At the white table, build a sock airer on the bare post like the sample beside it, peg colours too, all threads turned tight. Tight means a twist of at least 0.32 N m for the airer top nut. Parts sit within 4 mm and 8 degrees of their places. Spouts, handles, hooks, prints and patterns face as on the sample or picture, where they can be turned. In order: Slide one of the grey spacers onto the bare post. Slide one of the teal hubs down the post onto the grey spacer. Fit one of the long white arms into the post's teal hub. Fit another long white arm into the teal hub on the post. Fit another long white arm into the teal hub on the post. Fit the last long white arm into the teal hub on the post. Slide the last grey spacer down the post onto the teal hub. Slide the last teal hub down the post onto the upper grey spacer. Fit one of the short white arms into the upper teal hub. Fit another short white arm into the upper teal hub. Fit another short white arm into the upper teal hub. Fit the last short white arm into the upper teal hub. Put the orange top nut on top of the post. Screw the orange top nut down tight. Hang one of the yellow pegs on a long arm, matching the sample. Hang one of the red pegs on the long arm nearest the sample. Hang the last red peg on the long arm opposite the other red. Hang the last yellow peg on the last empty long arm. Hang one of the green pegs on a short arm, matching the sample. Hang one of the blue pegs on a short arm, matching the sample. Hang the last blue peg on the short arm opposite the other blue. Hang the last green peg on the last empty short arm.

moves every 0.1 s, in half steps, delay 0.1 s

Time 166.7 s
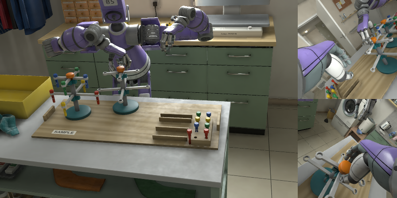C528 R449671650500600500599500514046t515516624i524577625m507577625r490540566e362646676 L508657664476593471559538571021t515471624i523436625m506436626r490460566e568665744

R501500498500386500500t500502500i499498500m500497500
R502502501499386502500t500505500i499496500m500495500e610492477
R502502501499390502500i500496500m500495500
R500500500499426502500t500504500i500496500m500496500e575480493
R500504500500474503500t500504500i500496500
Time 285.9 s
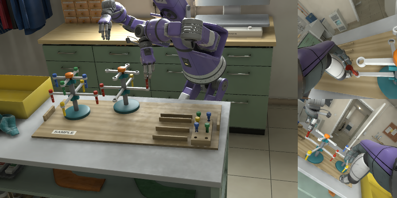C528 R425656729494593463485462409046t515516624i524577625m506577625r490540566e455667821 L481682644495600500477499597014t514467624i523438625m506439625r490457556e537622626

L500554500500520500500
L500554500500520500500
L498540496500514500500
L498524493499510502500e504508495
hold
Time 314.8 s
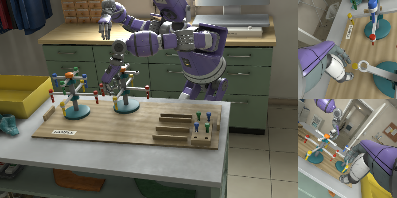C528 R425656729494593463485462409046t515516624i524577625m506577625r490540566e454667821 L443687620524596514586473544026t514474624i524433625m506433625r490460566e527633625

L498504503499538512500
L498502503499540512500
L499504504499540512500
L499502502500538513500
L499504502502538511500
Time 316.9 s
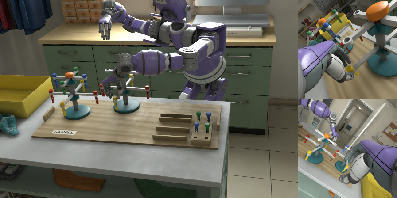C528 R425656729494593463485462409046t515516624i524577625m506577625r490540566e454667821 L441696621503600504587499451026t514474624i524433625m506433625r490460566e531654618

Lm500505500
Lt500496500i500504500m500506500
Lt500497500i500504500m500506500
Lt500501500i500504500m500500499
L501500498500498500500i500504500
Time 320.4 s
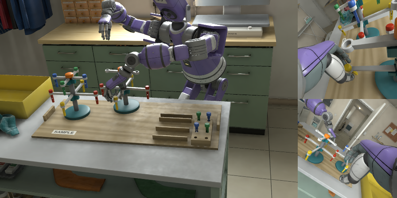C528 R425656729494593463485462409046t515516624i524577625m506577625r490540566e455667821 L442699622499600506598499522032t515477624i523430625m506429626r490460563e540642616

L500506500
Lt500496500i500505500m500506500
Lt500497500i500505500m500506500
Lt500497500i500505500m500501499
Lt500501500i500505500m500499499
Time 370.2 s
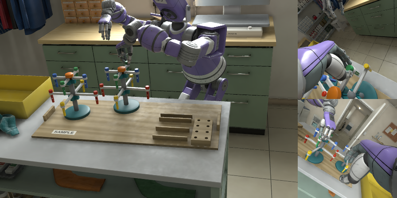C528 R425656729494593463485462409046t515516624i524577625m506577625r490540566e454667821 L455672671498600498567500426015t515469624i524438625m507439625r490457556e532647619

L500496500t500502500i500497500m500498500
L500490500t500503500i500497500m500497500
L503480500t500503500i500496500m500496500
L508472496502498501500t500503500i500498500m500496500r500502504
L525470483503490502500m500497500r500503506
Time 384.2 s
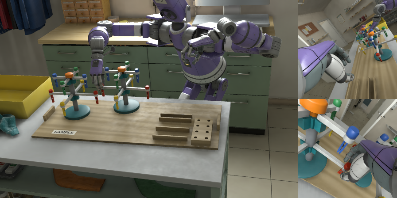C528 R420699661506600499483500401032t515523624i524570625m506571625r490540566e419654760 L533657620463593493591538517033t515477624i524430625m506430625r490460566e633658648

Rt500506500i500494500m500494500
Rt500506500i500494500m500494500
Rt499506500i500494500m500495500
Rt499502500i500494500
Rt500504499i499498500
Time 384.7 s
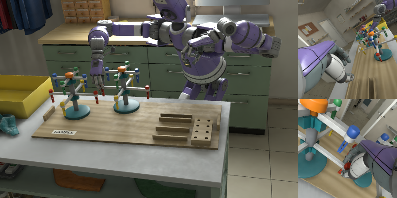C528 R420699661506600499483500401018t515530625i524562626m506563626r490540566e419653760 L533657620463593493591538517033t515477624i524430625m506430625r490460566e633658648

Rt501508497i499497498m500496498r500500499
Rt501513496i499496498m500494497r500500497
Rt501514496i499495498
Rt501513496r500500497
R498498496r500500497
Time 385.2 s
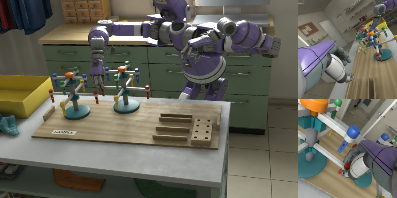C528 R420699661506600499483500401016t515531624i524561625m506562625r490540563e419653760 L533657620463593493591538517033t515477624i524430625m506430625r490460566e633658648

R498496493t501512497
R499496494i499494498r500500497
Rt501509498i499496499m500495498
Rt500503499i500499499m500498499r500500501
Rt500500499i500501500m500501500
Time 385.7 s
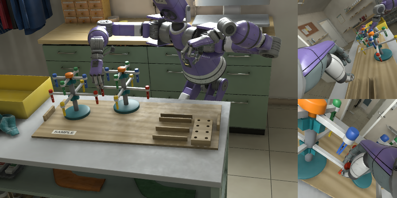C528 R420699660506600499483500401016t515531625i524561625m507563626r490540559e419652759 L533657620463593493591538517033t515477624i524430625m506430625r490460566e633658648

Rt500499500i500502500m500501500
Rt500498500i500502500m500502500
Rt500498500i500503500m500503500
Rt500495500i500507500m500506500r500500501
Rt500495500i500507500m500506500r500500503
Rr500500504
Rt500498500
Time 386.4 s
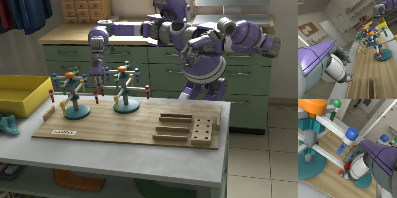C528 R420699660506600499483500401029t515525624i524569625m507569626r490540562e419652759 L533657620463593493591538517033t515477624i524430625m506430625r490460566e633658648

Rr500500502
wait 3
R500498500
R500482500
R500466500
R500458500
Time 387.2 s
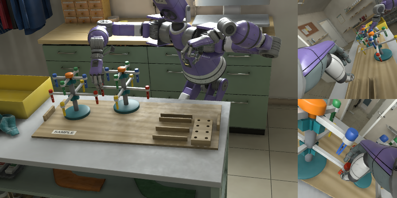C528 R420698660506600499483500401033t515523624i524571625m507571626r490540566e419652759 L533657620463593493591538517033t515477624i524430625m506430625r490460566e633658648

R500460500
R500474500
hold
hold
hold
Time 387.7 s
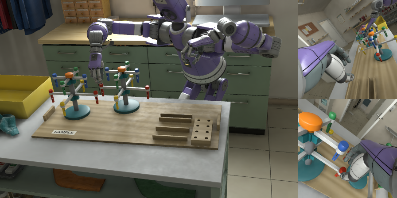C528 R420690660506600499483500401033t515523624i524571625m507571626r490540566e420649759 L533657620463593493591538517033t515477624i524430625m506430625r490460566e633658648

hold
R502488521499500502500 L475500494500494497500
R503474547495500504500 L450498487502488494500
R502458574489500504500 L421498489504478491500
R508452590486500505500 L409500495504470488500
R515448601484500505500 L408502504504466488500e390488400
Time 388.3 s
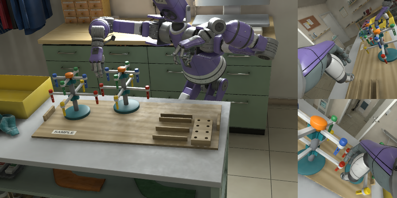C528 R420684671503600493483494402033t515523624i524571625m507571626r490540566e421649769 L521657618469595491590532528033t515477624i524430625m506430625r490460566e625656638

R520448604481500506500 L413506513507464488500e378484412
R520446607481500506500 L418512524508462489500e373478426
R520448607482500504500 L422522532508462489500
R518446606482500504500 L423536540507464490500
R520446604484500505500 L425550547508464489500
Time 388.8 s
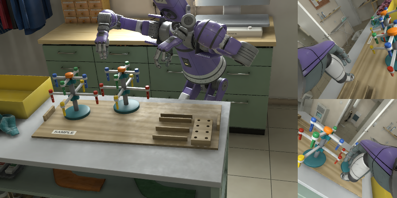C528 R425670697497597477483476404033t515523624i524571625m507571626r490540566e432654799 L500660623482598490579520558033t515477624i524430625m506430625r490460566e595652616

R519448599485500504500 L435560551510464490500
R518450596485498504500 L441566553512462491500e376494490
R514460578488498503500 L453564553513462492500e397482501
R511470556492500501500e534528525 L463560547512464494500e413468510
R505484526497500500500 L471560543512466494500e428468514
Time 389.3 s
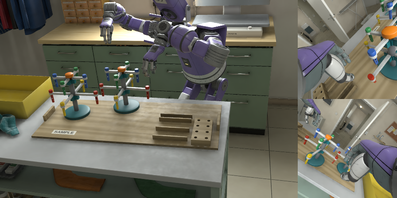C528 R429658720493593464485463408033t515523624i524571625m507571626r490540566e450662818 L485676636492600496557507582033t515477624i524430625m506430625r490460566e562648611

R501496508 L478562536511470496500e438476516
R500500500500500500500 L487558525507478498500e463480510
L492550514506488499500e480488507
L498528506e495492504
L500512503e500500500
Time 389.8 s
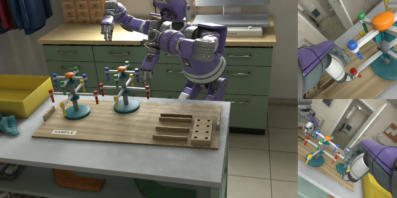C528 R429657722493593463485462409033t515523624i524571625m507571626r490540566e452665819 L481691643496600502540500592033t515477624i524430625m506430625r490460566e549642614

L500500500500500500500
hold
L500502500
L499514502
L497528500
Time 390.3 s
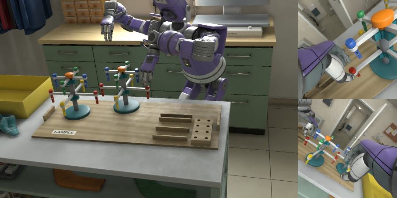C528 R429657722493593463485462409033t515523624i524571625m507571626r490540566e452665819 L481691643495600502540500592033t515477624i524430625m506430625r490460566e548642614

L497536500
L499534502
L500524500
L500512500t500497500i500503500m500502500
L500506500500498500500t500495500i500505500m500504500
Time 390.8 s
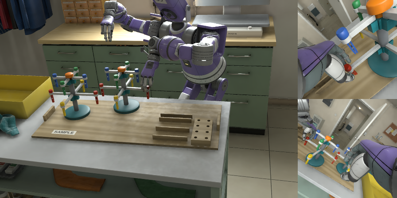C528 R429657722493593463485462409033t515523624i524571625m507571626r490540566e452665819 L480699644495600502540500592033t515477624i524430625m506430625r490460566e547647613

Lt500495500i500505500
Lt500495500i500505500m500504500
Lt500495500i500505500m500504500
Lt500496500i500505500m500504500
Lt500496500i500506500m500504500
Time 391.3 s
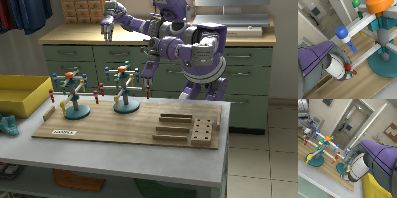C528 R429657722493593463485462409033t515523624i524571625m507571626r490540566e452665819 L480699644495600502539500592019t515470625i524437626m506436625r490460566e547647613

Lt500501500i500500499m500504501
Lt500497499i499502499m501500500
Lt501491498i499504499m500501499r500500499
Lt501487497i499506499m500502498r500500497
Lt501490498
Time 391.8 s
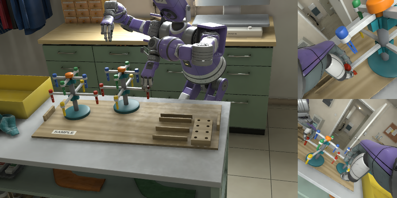C528 R429657722493593463485462409033t515523624i524571625m507571626r490540566e452665819 L480699644495600502539500592017t515470625i524438626m506437625r490460565e547647613

Lm500504498r500500497
Li499506498r500500497
L500498500
L500496500t501491497r500500497
L500496500
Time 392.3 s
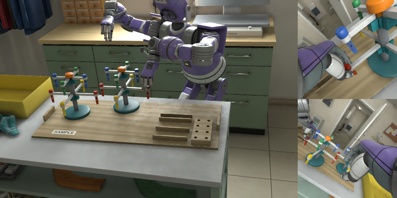C528 R429657722493593463485462409033t515523624i524571625m507571626r490540566e452665819 L480699644495600502539500592016t515469625i524439626m506438625r490460561e547647613

Lt501492498i499505499m500503499r500500498
Lt500497500i500502500m500501500r500500501
Lt500500501i500499500m500499500
Lt500501500m500499500
Lt500502500i500498500m500498500
Li500498500m500498500
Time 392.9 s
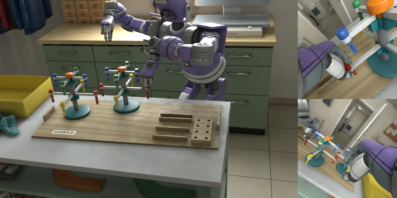C528 R429657722493593463485462409033t515523624i524571625m507571626r490540566e452665819 L480699644495600502539500592019t515471625i524437626m506436625r490460560e547647613

Lt500505500i500495500m500495500
Lt500506499i500493499m500493500r500500503
Lm500495500r500500504
Lr500500504
Lr500500503
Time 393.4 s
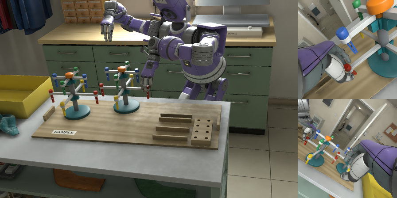C528 R429657722493593463485462409033t515523624i524571625m507571626r490540566e452665819 L480699644495600502539500592032t515477624i524430625m506429625r490460563e547647613

hold
hold
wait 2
L500486500
L500468500
L500456500e508470503
